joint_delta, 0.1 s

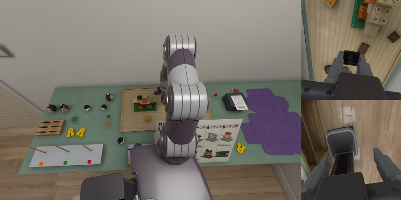R joints -5 -5 39 121 0 24 5, 306 -166 239, 0 0 -100, 0 -100 0, 94. L joints 82 19 49 91 2 20 89, 112 528 141, 1 1 -100, 12 99 1, 31. Torso joints 804. Base. Head 81 57. Camera -48 71 867, 9 54 -84, 99 -16 0

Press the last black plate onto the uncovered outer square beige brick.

R499500500500498500502500 L573533473458486536440490 B500500500 E499500
